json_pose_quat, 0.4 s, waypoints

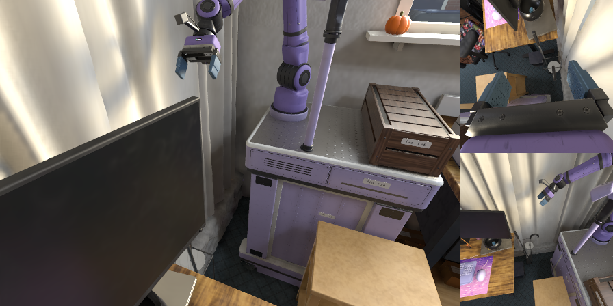R 439 482 1275, -9 72 -69, 99 3 -10, 94. Camera 97 1081 1454, 31 -77 -56, -93 -37 0
{"arm": {"position": [0.439, 0.482, 1.275], "rotation": [0.315, -0.654, -0.645, -0.241], "gripper": 0.094}}

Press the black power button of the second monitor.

{"arm": {"position": [0.363, 0.578, 1.196], "rotation": [0.242, -0.727, -0.538, -0.351]}}
